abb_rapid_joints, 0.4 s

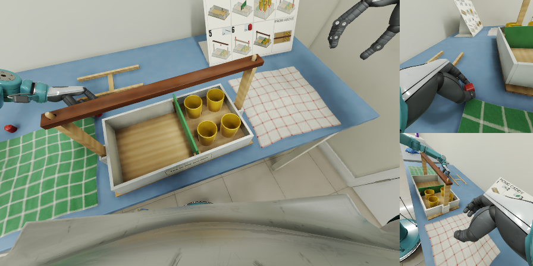R joints 91 70 -63 77 124 -93 -28, 462 -380 266, -32 27 -91, 65 76 0, 52, tips 15 13 124, 21 80 125, 4 80 125. L joints 69 55 -76 53 135 -69 -47, 516 349 19, -35 -46 -82, -79 61 0, 9, tips 15 -31 124, 15 -64 125, 7 -45 64. Torso joints 276. Base. Camera 145 -5 492, 47 -4 -88, -8 -100 0
T_ROB_R: MoveAbsJ [90.9,70.2,-62.6,76.9,124.2,-93.1,-28.1], vmax, fine, tool0;
T_ROB_R: g_MoveTo 51.8;
T_ROB_R: Set_thumb [14.7,13.4,124.3];
T_ROB_R: Set_index [21.4,80.3,125.2];
T_ROB_R: Set_middle [4.2,80.2,125.3];
T_ROB_L: MoveAbsJ [68.7,54.8,-75.8,53.3,135.1,-68.5,-47.0], vmax, fine, tool0;
T_ROB_L: g_MoveTo 8.6;
T_ROB_L: Set_thumb [15.0,-30.9,124.3];
T_ROB_L: Set_index [15.1,-64.1,125.2];
T_ROB_L: Set_middle [6.6,-44.9,64.4];
Set_torso [276.0];
Set_base [0.0,0.0,0.0];

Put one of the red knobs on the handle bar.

T_ROB_R: g_MoveTo 52.0;
T_ROB_R: Set_thumb [14.8,12.7,124.2];
T_ROB_R: Set_index [21.4,80.5,125.2];
T_ROB_R: Set_middle [4.2,80.3,125.3];
T_ROB_L: MoveAbsJ [69.3,55.7,-75.6,54.8,134.7,-68.6,-45.8], vmax, fine, tool0;
T_ROB_L: g_MoveTo 0.0;
T_ROB_L: Set_thumb [15.3,-37.7,122.7];
T_ROB_L: Set_index [15.6,-58.0,123.6];
T_ROB_L: Set_middle [6.6,-44.9,64.3];
